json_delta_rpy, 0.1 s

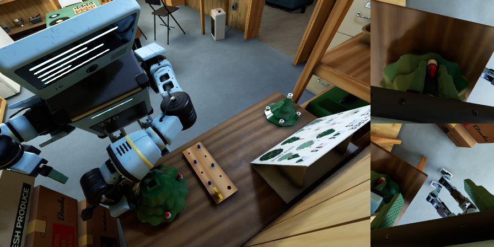R 333 -252 278, -1 -1 -100, -70 -71 1, 110. L 474 -101 96, 0 4 -100, -100 5 0, 22. Base. Camera 746 67 727, -58 22 -78, 51 85 -13

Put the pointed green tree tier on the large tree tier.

{"left": {"position": {"x": -0.7, "y": 0.5, "z": 1.8}, "grip": 0.25}}
